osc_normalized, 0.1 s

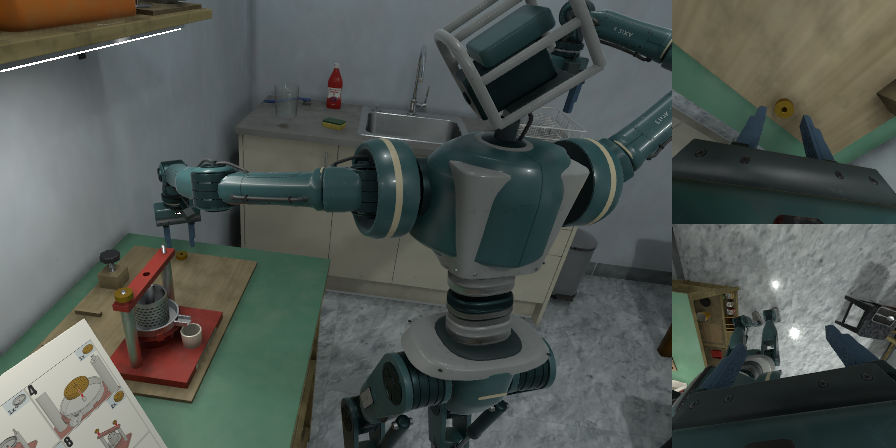R 292 -297 1291, 0 0 -100, 0 -100 0, 110. L 458 603 859, 0 0 -100, -17 99 0, 48. Base. Camera -639 503 1533, 84 -26 -49, -25 -97 8

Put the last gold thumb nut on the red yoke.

[0.000, 0.000, 0.000, 0.000, 0.000, 0.000, -1.00, 0.000, 0.000, -0.042, 0.000, 0.000, 0.000, 0.13, 0.000, 0.000, 0.000]
